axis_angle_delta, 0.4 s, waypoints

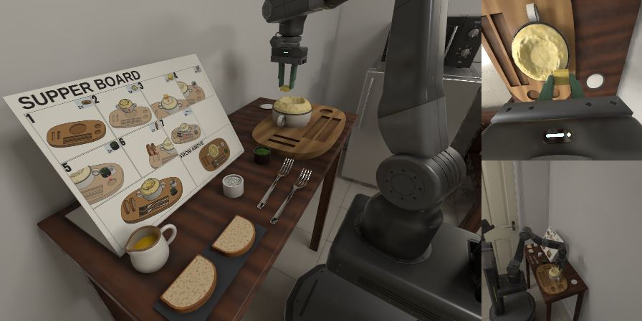R 492 -249 136, 1 0 -100, 100 1 1, 29. Base. Camera 122 530 365, 50 -67 -54, -81 -59 -2

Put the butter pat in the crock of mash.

position: -4.6 3.4 -0.7; rotation: 0.19 0.15 0.97 1.9; gripper: 2.6
base: 0.0 0.0 0.0
